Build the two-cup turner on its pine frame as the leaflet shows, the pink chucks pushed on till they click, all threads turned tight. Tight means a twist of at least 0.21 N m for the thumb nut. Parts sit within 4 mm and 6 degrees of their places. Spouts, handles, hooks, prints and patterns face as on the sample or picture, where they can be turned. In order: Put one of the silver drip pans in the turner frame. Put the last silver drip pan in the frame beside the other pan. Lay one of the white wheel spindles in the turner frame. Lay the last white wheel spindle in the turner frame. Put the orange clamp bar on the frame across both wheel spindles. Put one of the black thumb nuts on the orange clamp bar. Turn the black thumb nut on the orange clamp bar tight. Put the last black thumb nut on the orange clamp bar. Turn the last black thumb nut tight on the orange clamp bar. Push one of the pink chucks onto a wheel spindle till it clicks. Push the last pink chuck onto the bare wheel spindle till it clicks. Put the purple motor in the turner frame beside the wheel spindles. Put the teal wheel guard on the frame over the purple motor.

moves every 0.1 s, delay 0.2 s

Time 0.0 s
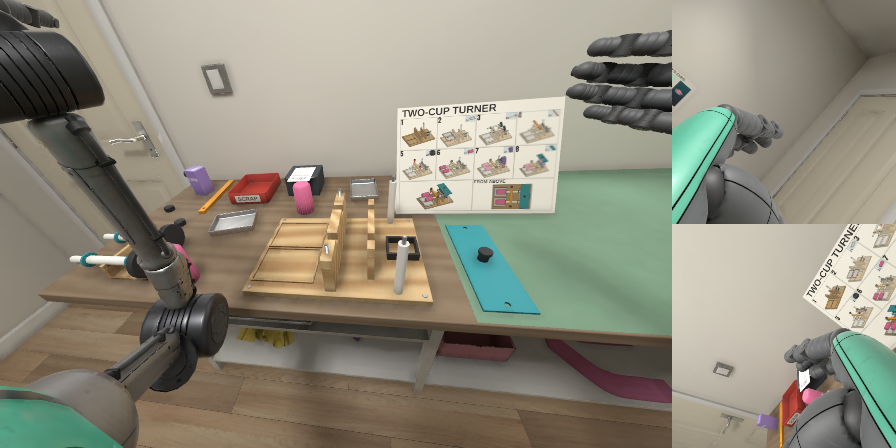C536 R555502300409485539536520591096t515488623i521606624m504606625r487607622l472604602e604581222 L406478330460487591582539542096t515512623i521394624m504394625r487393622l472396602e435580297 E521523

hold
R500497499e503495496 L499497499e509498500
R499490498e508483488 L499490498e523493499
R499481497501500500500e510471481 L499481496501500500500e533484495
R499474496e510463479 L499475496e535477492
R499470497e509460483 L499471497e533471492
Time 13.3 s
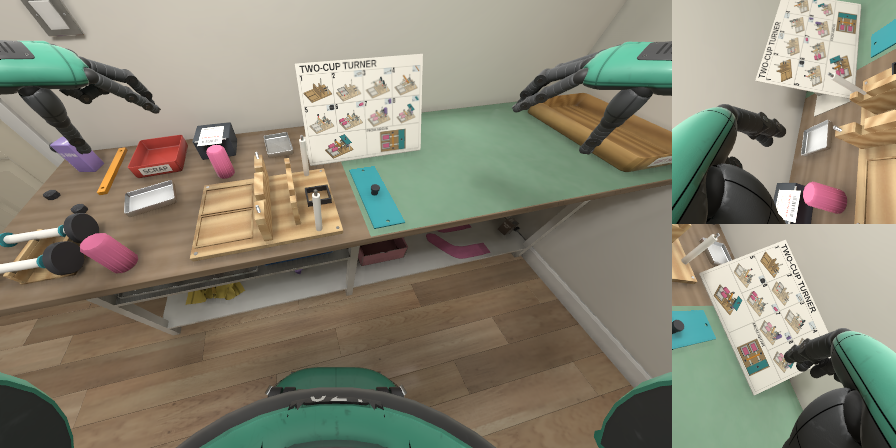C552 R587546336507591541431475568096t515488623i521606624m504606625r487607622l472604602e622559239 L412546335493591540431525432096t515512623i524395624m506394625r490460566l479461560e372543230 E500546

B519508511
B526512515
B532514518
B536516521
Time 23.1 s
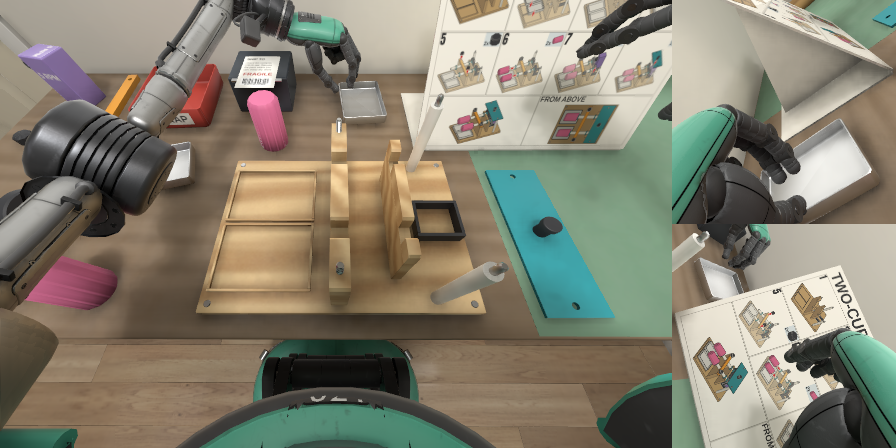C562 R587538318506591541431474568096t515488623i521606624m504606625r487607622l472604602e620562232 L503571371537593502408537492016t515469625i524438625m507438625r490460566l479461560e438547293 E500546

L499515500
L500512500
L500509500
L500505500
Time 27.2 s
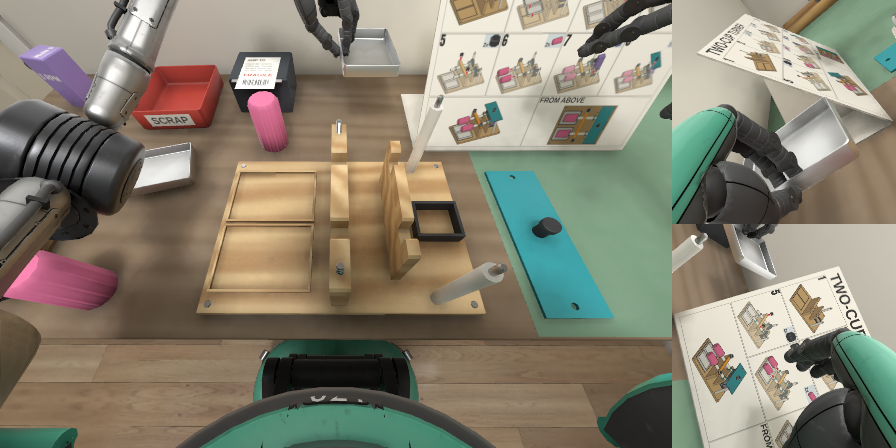C562 R587537319506591541431474568096t515488623i521606624m504606625r487607622l472604602e620562232 L501549362537593503408537492000t515460624i524446625m506446626r490457556l478458551e430546292 E500546

R500471498e501470496 L500471498e514470494
R500475500e500473496 L500476500e512471493
R499479501e499476495 L500479501e510471493
R499481500e499477495 L500480501e509472493
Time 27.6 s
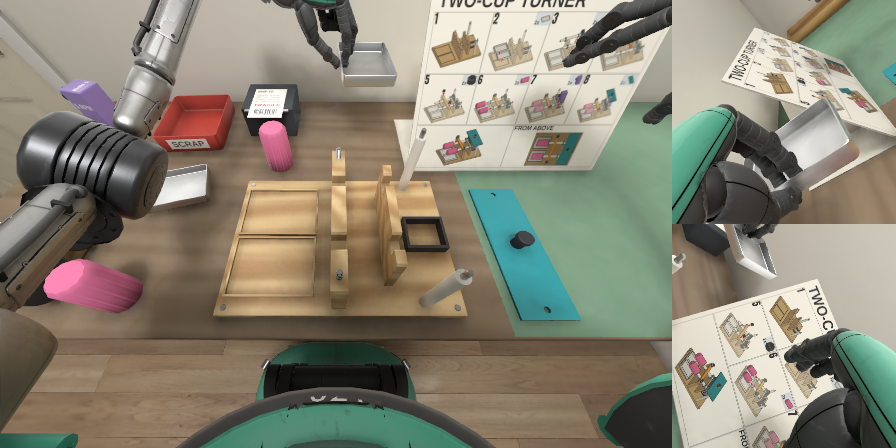C559 R588537323507591542431474568096t515488623i521606624m504606625r487607622l472604602e620563237 L501549367537593504408537493000t515460624i524446625m506446626r490457556l478458551e435548296 E500546

R500480500e499476495 L500479500e509472494
R500480500e499477496 L500480499e509472494
R500480500e499477496 L500481500e508471494
R500480500e499477496 L500481501e509470494
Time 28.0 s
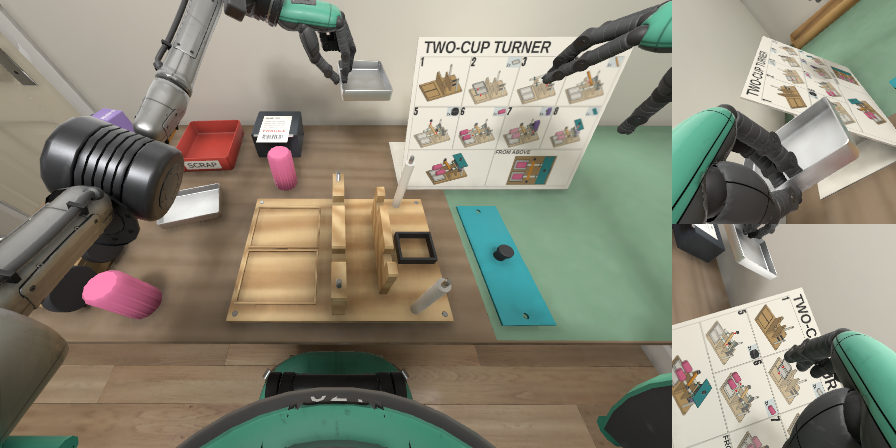C556 R587540328506591541431474568096t515488623i521606624m504606625r487607622l472604602e620564239 L501552372537593504408537493000t515460624i524446625m506446626r490457556l478458551e439547298 E500546

R500480500e500476496 L500481501e510470494
R500481501e500476496 L500481500e510469494
R500484501e499478495 L500484500e509469494
R500489501499500500500e498483495 L500489500e509472495
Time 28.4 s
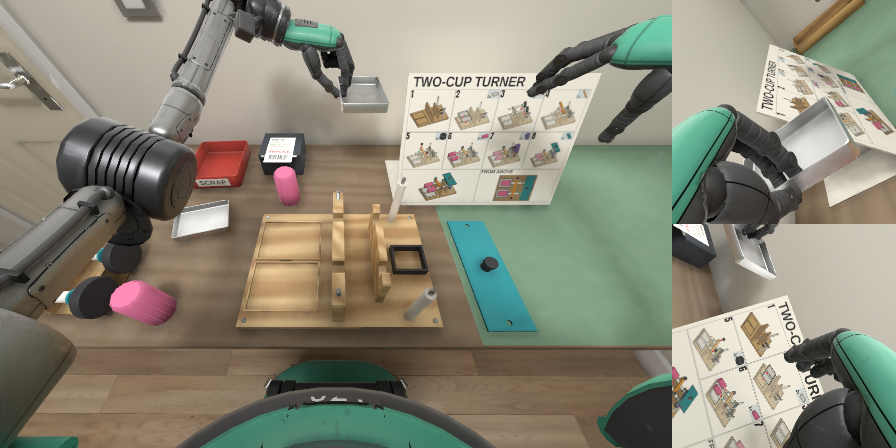C553 R587542333506591541431474568096t515488623i521606624m504606625r487607622l472604602e620564242 L501554377537593504408537493000t515460624i524446625m506446626r490457556l478458551e443545300 E500546

Re498491497 L500497501499500500500e507485497
hold
L500502501
hold
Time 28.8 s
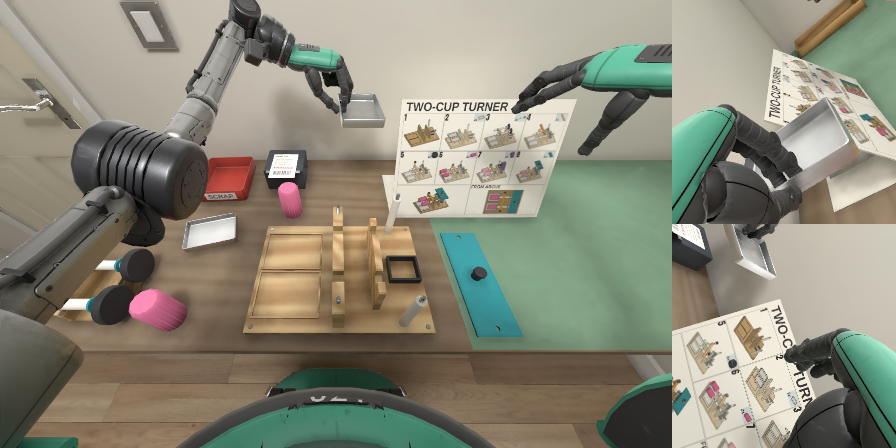C552 R587547336506591540431475568096t515488623i521606624m504606625r487607622l472604602e619565244 L501559380537593503408537492000t515460624i524446625m506446626r490457556l478458551e447542301 E500546

hold
hold
B493502500
B481504500
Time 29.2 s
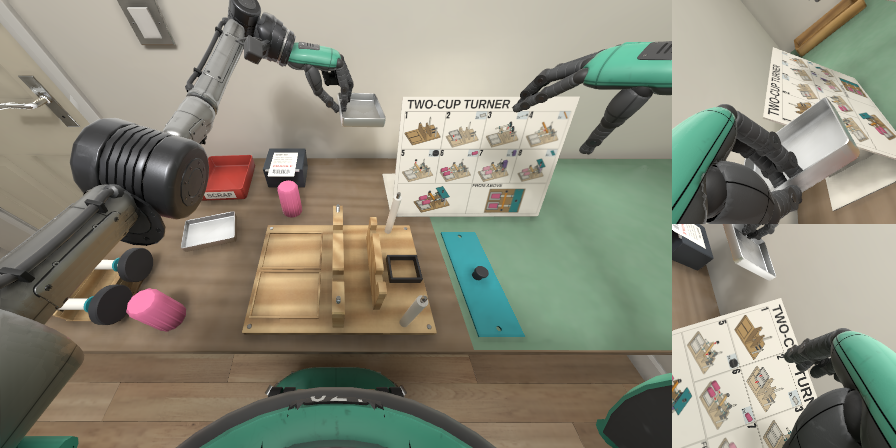C552 R587546336506591540431475568096t515488623i521606624m504606625r487607622l472604602e619564243 L501559380537593503408537492000t515460624i524446625m506446626r490457556l478458551e447541301 E500546

B466507500
R498496493 B454509500
B444512500
B438513500
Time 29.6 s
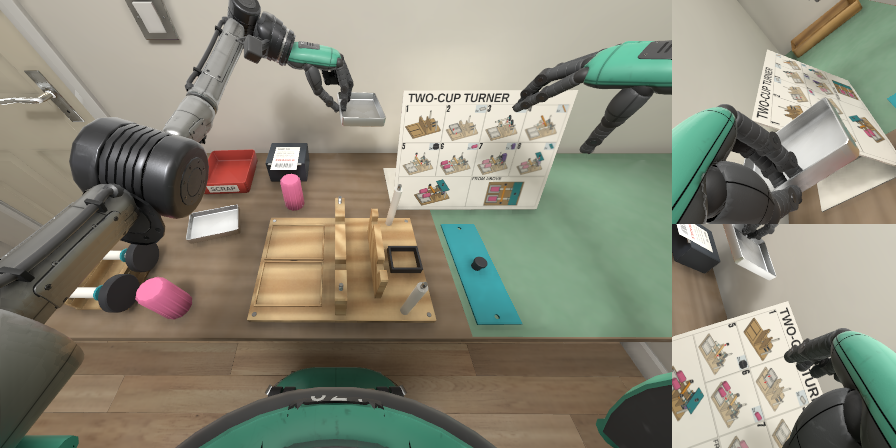C552 R587547335506592540431475568096t515488623i521606624m504606625r487607622l472604602e619564244 L501559379537593502407537492000t515460624i524446625m506446626r490457556l478458551e447541301 E500546

B436513500
B438513500
B443512500
B451511500
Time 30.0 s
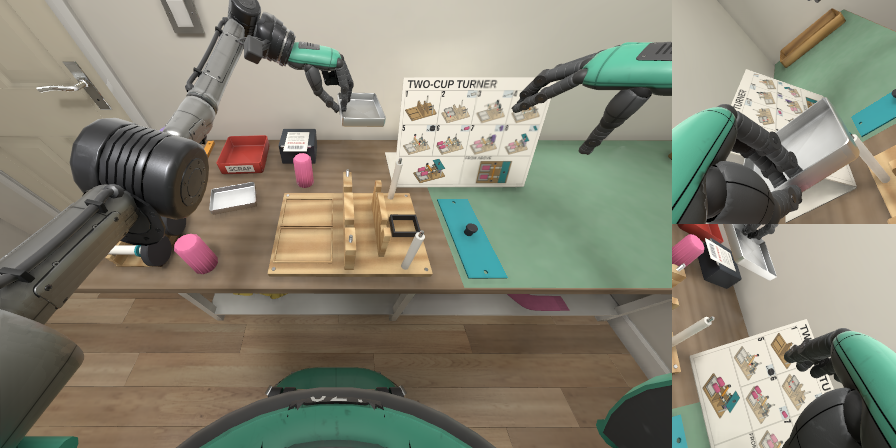C552 R587546336507591541431475568096t515488623i521606624m504606625r487607622l472604602e620565247 L501558380537593503408537492000t515460624i524446625m506446626r490457556l478458551e448541304 E500546

Lt501492497i498506497 B461508500
B474505500
B488502500
hold
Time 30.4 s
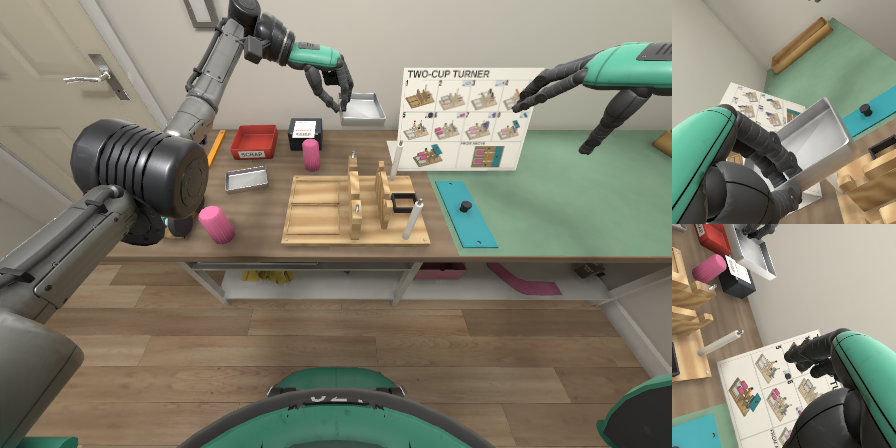C552 R587546336507591541431474568096t515488623i521606624m504606625r487607622l472604602e620565246 L501558380537593503408537492000t515460624i523446625m506446626r490457556l478458551e447542303 E500546

hold
hold
hold
hold
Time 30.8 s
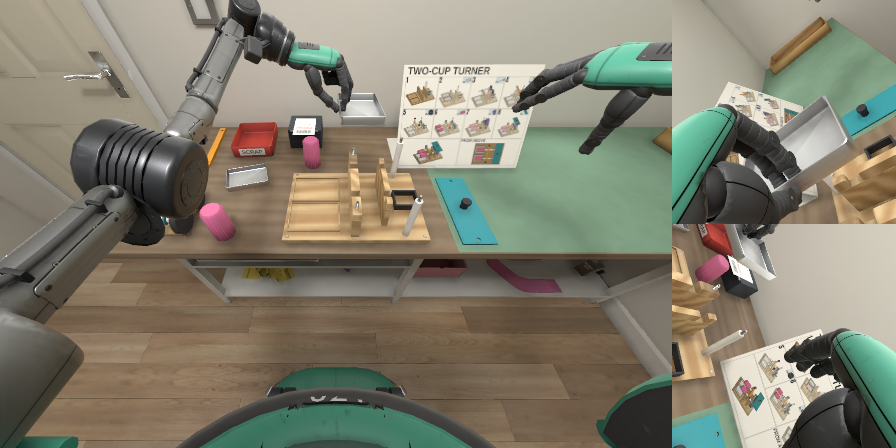C552 R587547336506591540431475568096t515488623i521606624m504606625r487607622l472604602e619565242 L501559379537593503407537492000t515461623i523446625m506446625r490457556l478458551e447541300 E500546

hold
hold
hold
Lt500491498m500506497
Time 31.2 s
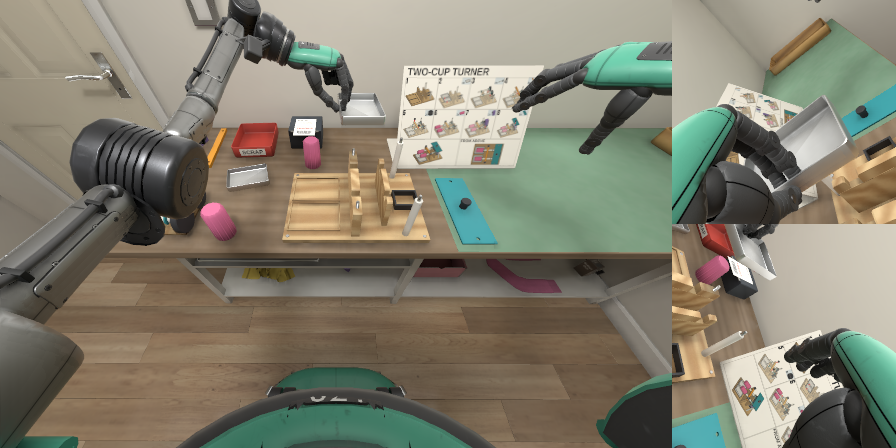C552 R587546336506591541431475568096t515488623i521606624m504606625r487607622l472604602e619565244 L501558380537593503408537492000t515461623i523446625m506446625r490457556l478458551e447541301 E500546

hold
L499497499500498500500
L497494498500495500500
L491498496500491500500
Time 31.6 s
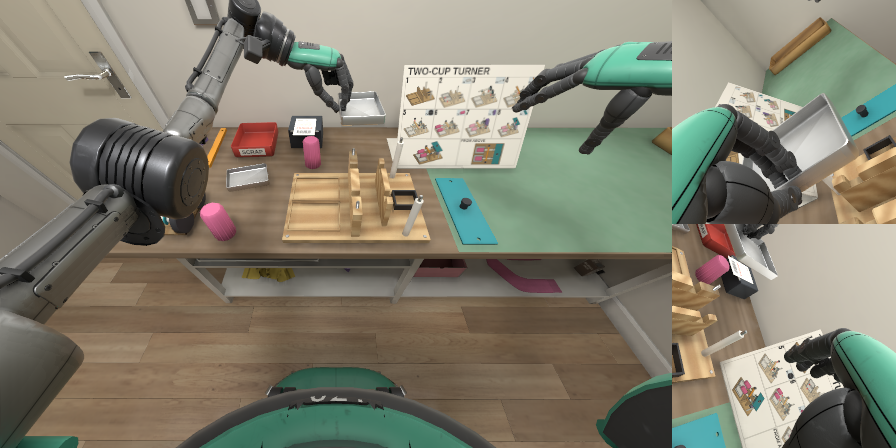C552 R587546336506591540431475568096t515488623i521606624m504606625r487607622l472604602e619565243 L501558380537593503408537492000t515461624i523447625m507446625r490457556l478458551e447541301 E500546

L483507495500486500500
L478516494500482500500e469547484
L479520493500481499500t501491497i499505499e467543480
L482522492500481499500e471538478
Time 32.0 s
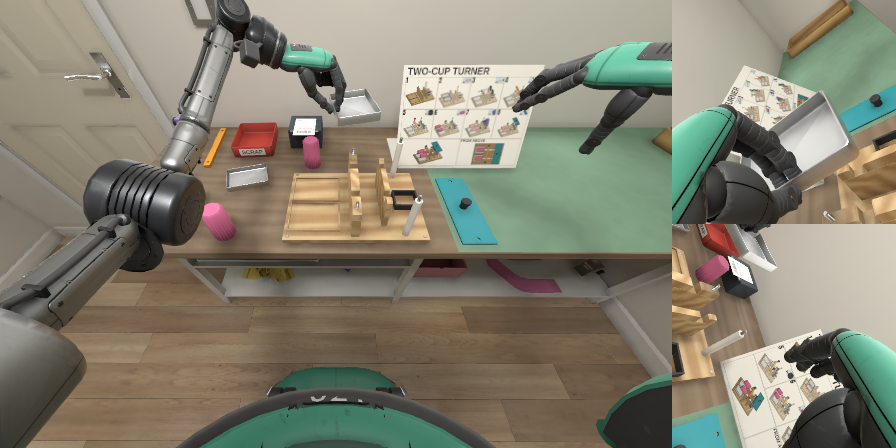C552 R587546336506591540431475568096t515488623i521606624m504606625r487607622l472604602e619565243 L497560378536593509410537478000t515460624i523447625m507446625r490457556l478458551e441553298 E500546

L484523492500481500500e478535477
L485524493500481500500
L485525494500482500500
L485526494500482500500
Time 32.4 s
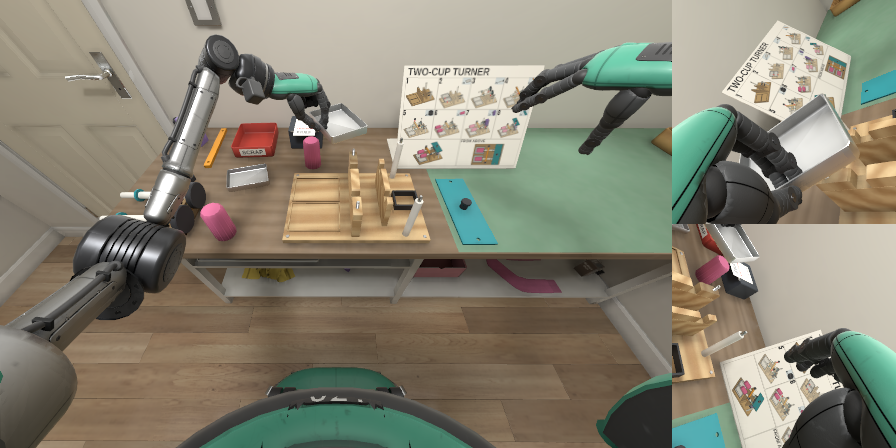C552 R587546336506591540431475568096t515488623i521606624m504606625r487607622l472604602e619565243 L489569376532593518419537454000t515460624i523446626m507446625r490457556l478458551e430569290 E500546

L485527494500481500500
L487527494500481500500
L489527494500481500500
L490527494500481500500
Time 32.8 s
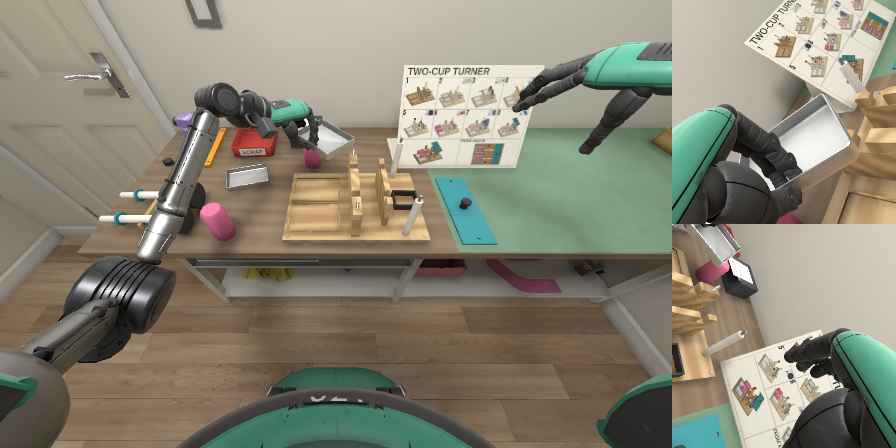C552 R587546336506591540431475568096t515488623i521606624m504606625r487607622l472604602e619565243 L483580374526593526434537434000t515460624i523446626m507446625r490457556l478458551e424580279 E500546

L492528494500481500500
L494529494500481500500
L497529493500481501500
L499529493500481501500
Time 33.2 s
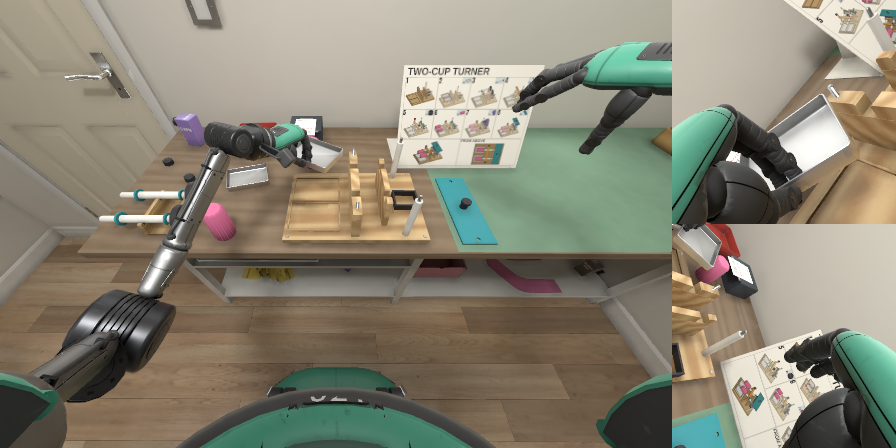C552 R587546336506591540431475568096t515488623i521606624m504606625r487607622l472604602e619565243 L479592371519593532455537419000t515460624i523446626m507446625r490457556l478458551e423589270 E500546

L503529493500481500500
L508529493500480500500e520513484
L514526492500480501500e515508491
L517521493500483501500e512503498
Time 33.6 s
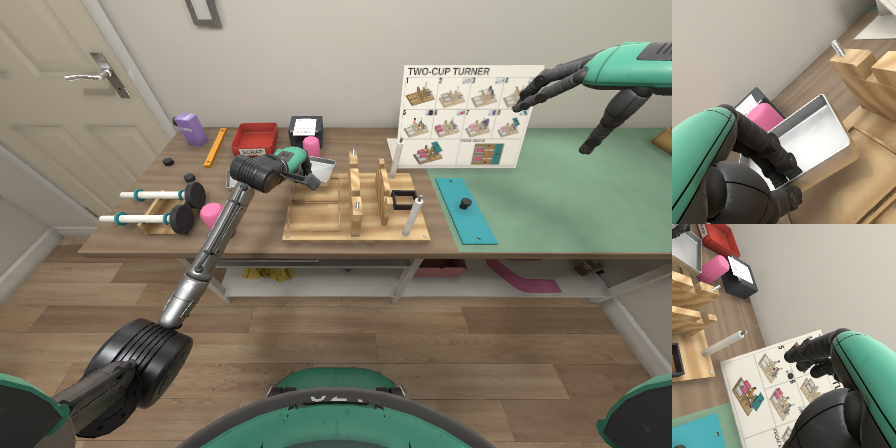C552 R587546336506591540431475568096t515488623i521606624m504606625r487607622l472604602e619565243 L479604369510593535478537410000t515460624i523446626m507446625r490457556l478458551e429596261 E500546

L515514495500487500500e512502501
L511507497500491500500e510500502
hold
hold
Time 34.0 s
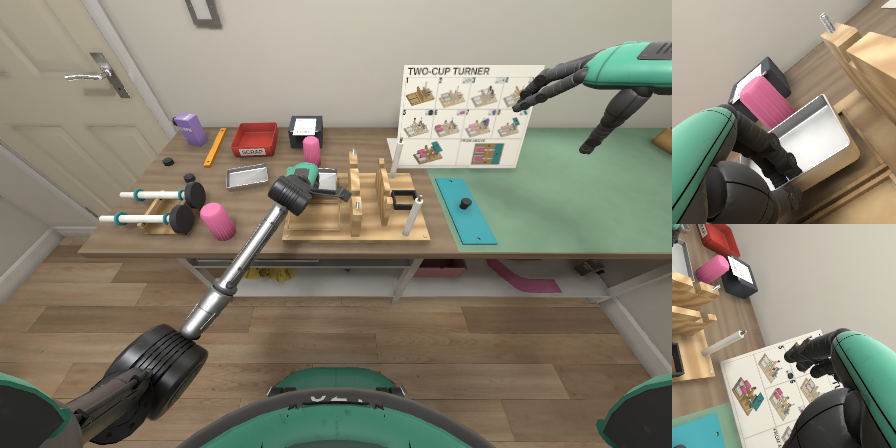C552 R587546336506591540431475568096t515488623i521606624m504606625r487607622l472604602e619564243 L484611366501593537498537407000t515460624i523446626m507446625r490457556l478458551e435598259 E500546

hold
hold
hold
hold
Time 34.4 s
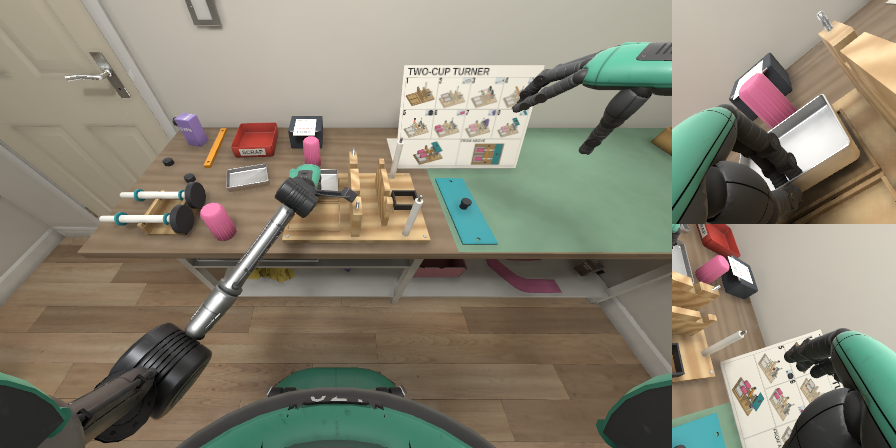C552 R587546336506591540431475568096t515488623i521606624m504606625r487607622l472604602e619565243 L485612366500593536500536407000t515460624i523446626m507446625r490457556l478458551e436598259 E500546

hold
hold
L500500500497500500500
L500500501494500500500e497494511
L500502501492500500500e495492514
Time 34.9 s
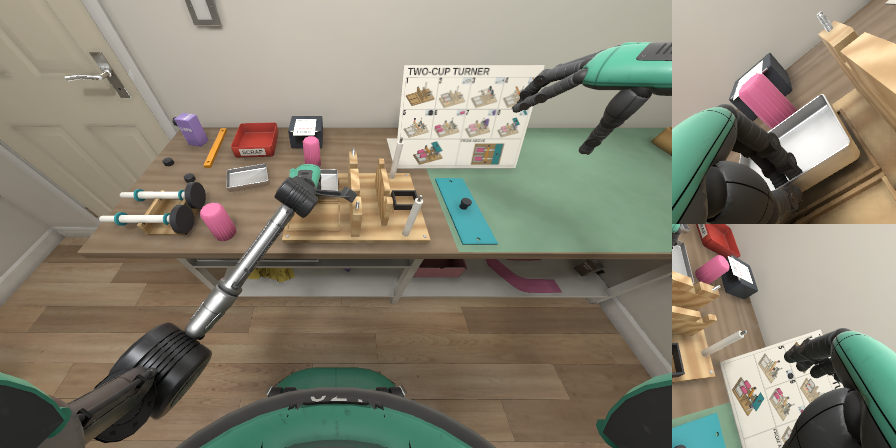C552 R587546336506591540431475568096t515488623i521606624m504606625r487607622l472604602e619565243 L485612366500593536500536407000t515460624i523446626m507446625r490457556l478458551e436598259 E500546

L499504501493500500500e494493512
L499505501e494495508
L500504501500500500500e493497504
L500503501502500500500e495499500
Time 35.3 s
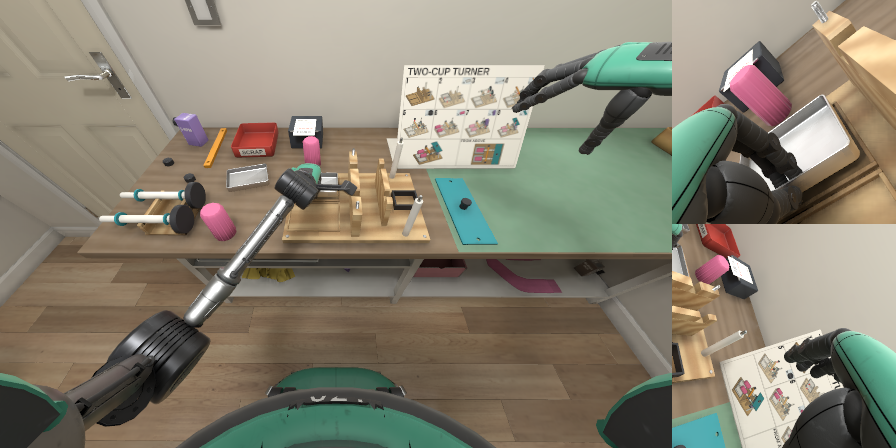C552 R587546336506591540431475568096t515488623i521606624m504606625r487607622l472604602e619565243 L485613366500596528500528404000t515460624i523446626m507446625r490457556l478458551e435596263 E500546

L500503500503500500500e497502496
L500503499504500500500e498503494
L500503498504500500500e498503494
L500502499e498501496
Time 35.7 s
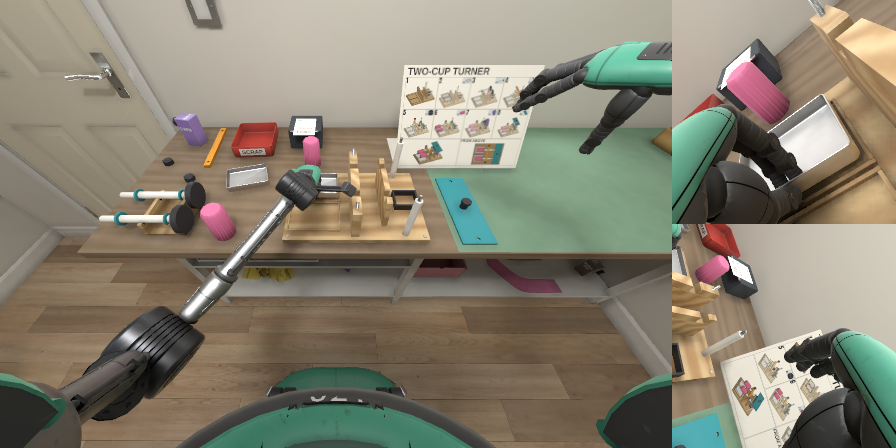C552 R587546336506591540431475568096t515488623i521606624m504606625r487607622l472604602e619565243 L485615367500596529500529404000t515460624i523446626m507446625r490457556l478458551e433595264 E500546

hold
hold
L500501500
Lt501493498i500504499m499504498
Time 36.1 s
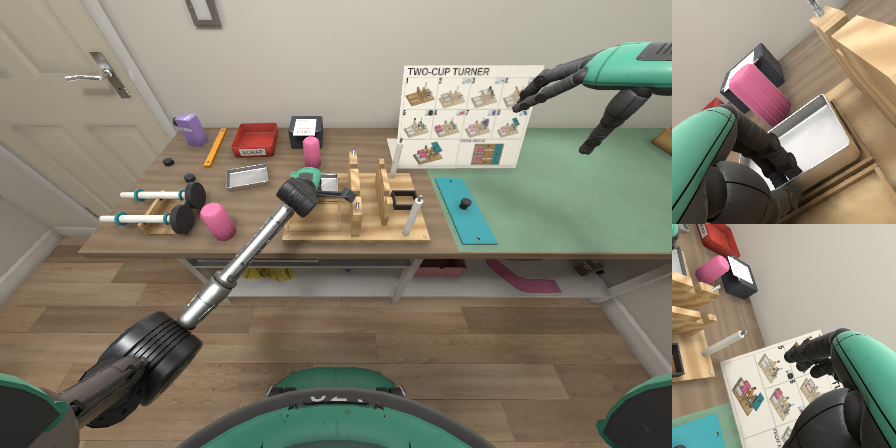C552 R587546336506591541431475568096t515488623i521606624m504606625r487607622l472604602e619565243 L485616366500595532500532405000t515460624i523446626m507446625r490457556l478458551e432596263 E500546

Lt500498499i500501499m500502499
Lt500501500i500499500m500499500
Lt500502500m500499500
Lt500503500i499498500m500498500
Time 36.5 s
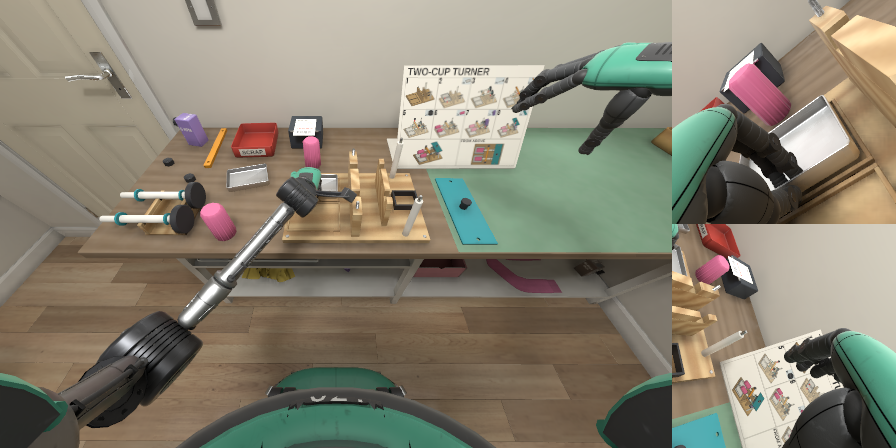C552 R587546336506591540431475568096t515488623i521606624m504606625r487607622l472604602e619565243 L485616366500595532500532405000t515460624i524446626m507446626r490457556l478458551e432596263 E500546

Lt500504500m500498499
Lt500507500i500494499m500494499r500501501l500501501
Lt500509501i500495500m500495500r500503503l500500503
Lt500510502i501496500m500497500r500502506l501502505
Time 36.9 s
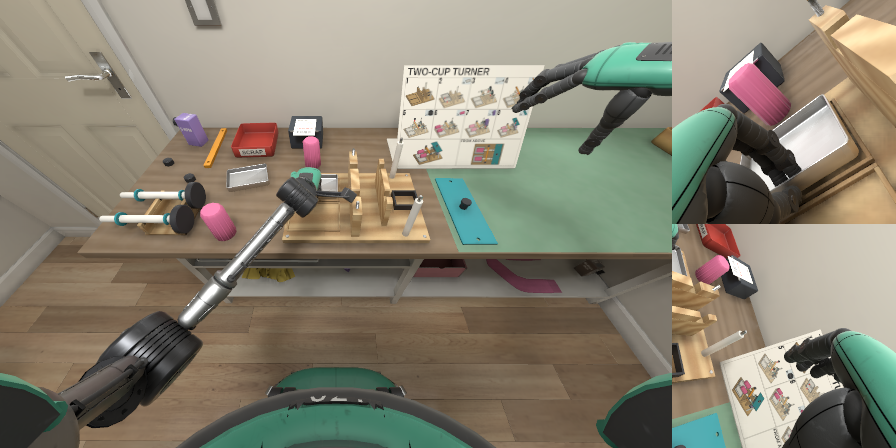C552 R587546336506591540431475568096t515488623i521606624m504606625r487607622l472604602e619565243 L485616366500595532500532405003t515461623i523443626m507443625r490457556l478458551e432596263 E500546

Lt500506501r500501504l500501503
Lt500506502m499500500r500500503l501502505
L500496499t500507502r500500502
L500491499i500501500l501501503
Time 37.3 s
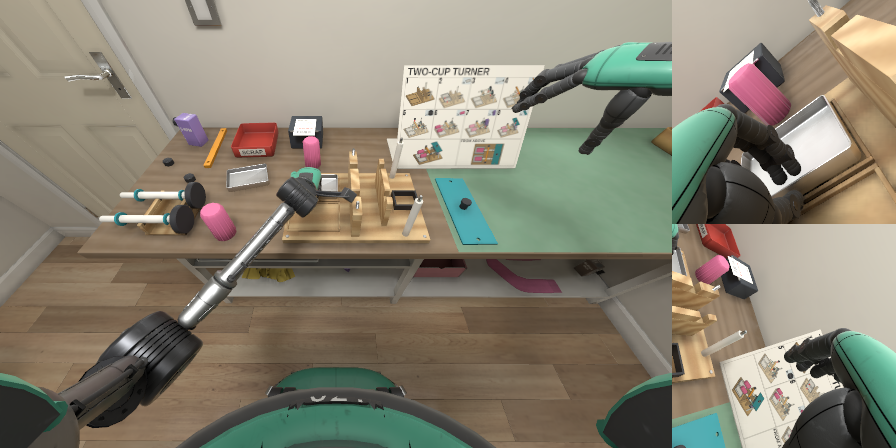C552 R587546336506591540431475568096t515488623i521606624m504606625r487607622l472604602e619565243 L485616366500595532500532405011t515465623i524439626m507439625r490460561l478460555e432596263 E500546

L500483500r500500502l500500502
L500476501t501500500r500500502
L500478500t500497499r500500502
L500485500t500496499r500500502
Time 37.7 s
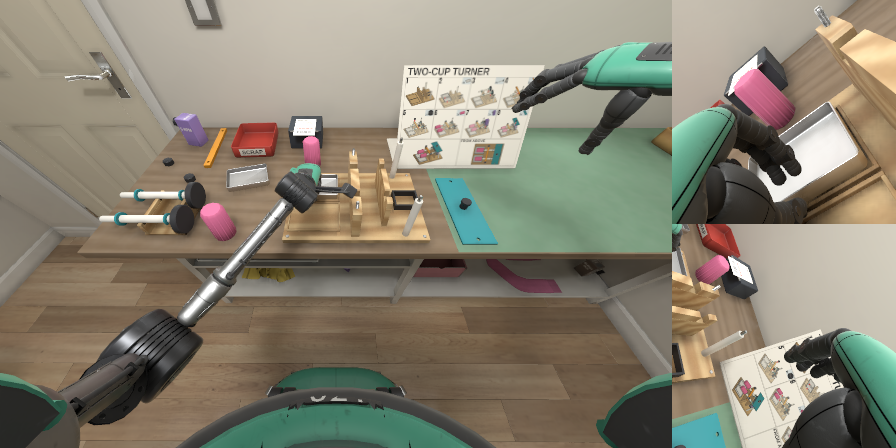C552 R587546336506591540431475568096t515488623i521606624m504606625r487607622l472604602e619565243 L485611366500595532500532405017t515471625i524439626m506439625r490460563l479461559e432596263 E500546

L500493500
hold
hold
L495495501501499500500t500502500i500498500m500498500
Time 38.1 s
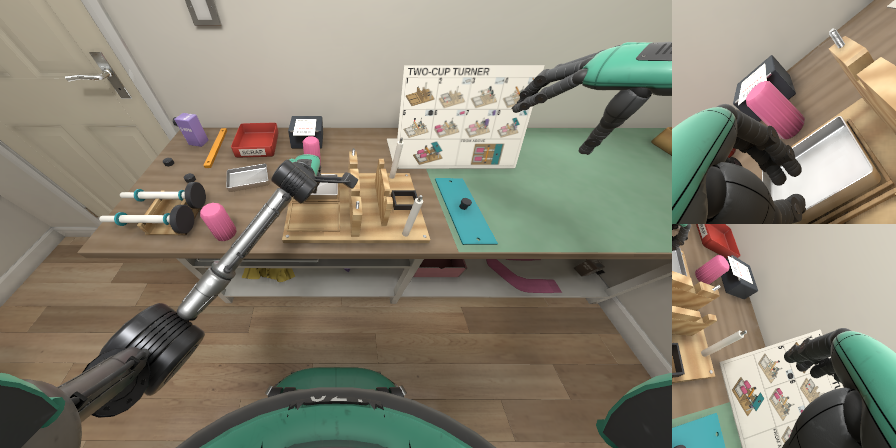C552 R587546336506591540431475568096t515488623i521606624m504606625r487607622l472604602e619565243 L485606366500595532500532405013t515468624i524440626m506439625r490460566l478461560e433594265 E500546

L489490503501498500500
L476485507501496500500i500498500
L463483511501494500500
L452487514501493500500
L448493515501493500500e477494501
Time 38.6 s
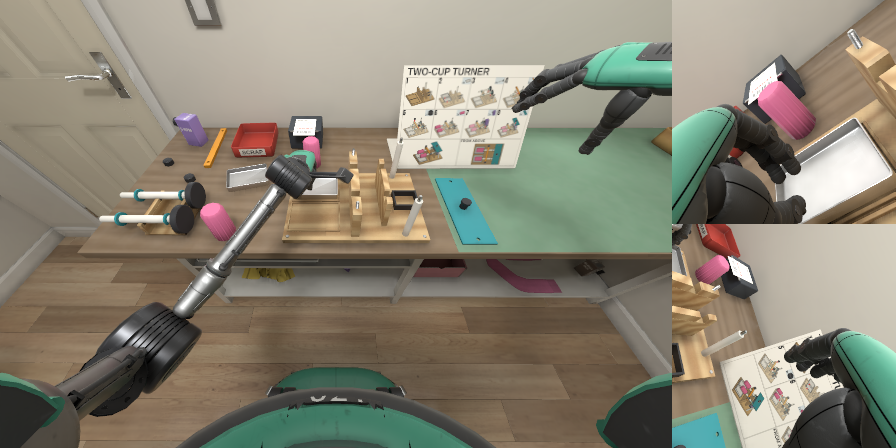C552 R587546336506591540431475568096t515488623i521606624m504606625r487607622l472604602e619565243 L480602368499594533502533406017t515469624i524438626m506437625r490460566l478461560e431594266 E500546

L446499516501493500500
L446503516501493500500
L447508516502493500500
L448513515502493501500
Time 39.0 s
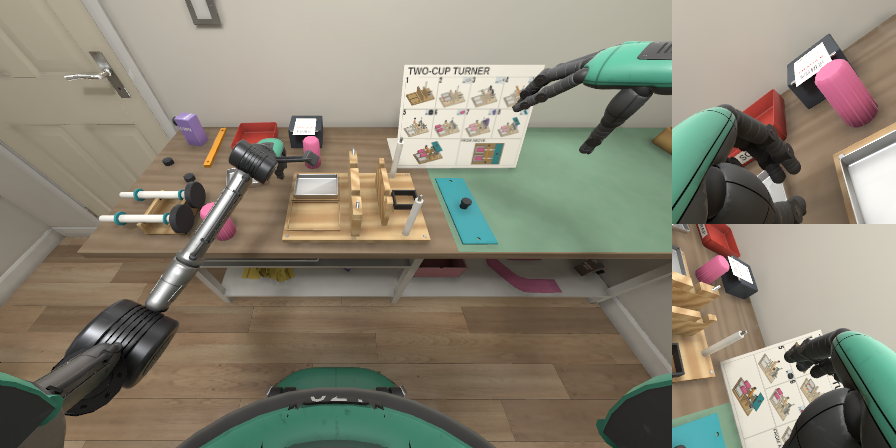C552 R587546336506591540431475568096t515488623i521606624m504606625r487607622l472604602e619564243 L460599374496594534512534407017t515470624i524437626m506437625r490460566l478461560e423591266 E500546

L452518513502493501500
L459521511501494500500
L472520508501495500500
L484515505
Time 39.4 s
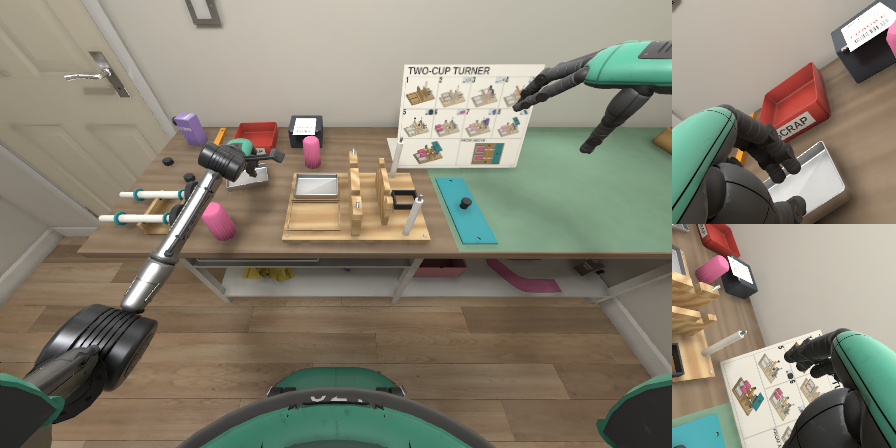C552 R587546336506591541431475568096t515488623i521606624m504606625r487607622l472604602e619564243 L438604380492593536521537409017t515470624i524437626m506437625r490460566l478461560e417590264 E500546

L495509502
L499503500
hold
hold
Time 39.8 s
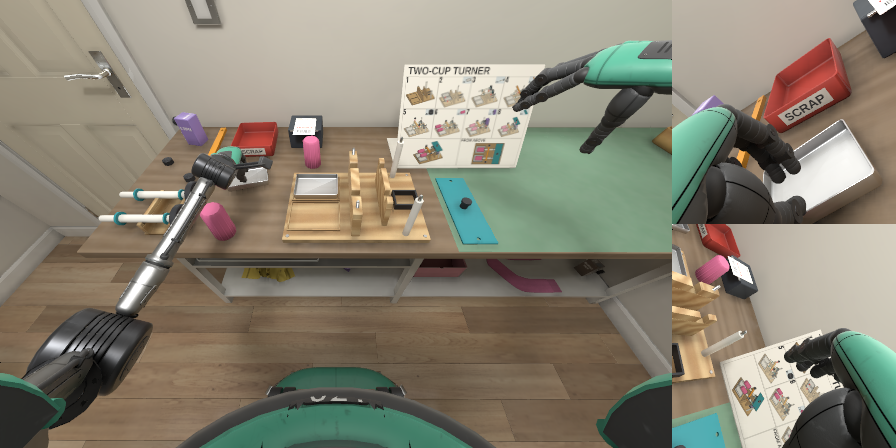C552 R587546336506591540431475568096t515488623i521606624m504606625r487607622l472604602e619564243 L430610383490593536525537411017t515470624i524437626m506437625r490460566l478461560e416590263 E500546

L500506500500499500500
L500513500t500498500i500502500m500502500
L500518500t501495499i500503499m500502499l501500499
L500519500t500498500i500502500m500502500l501500500
